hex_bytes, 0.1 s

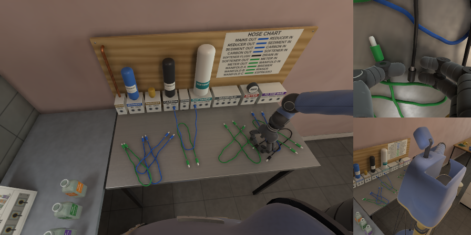R 493 878 483, -5 100 -2, 50 0 -86, 23, tips 0 -23 158, 15 22 160, -15 22 160. Base. Head -9 51. Camera 885, 0 78 63, 100 1 0

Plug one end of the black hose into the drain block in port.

8007F8812800800800E92800800800800800800800800800800800800800800
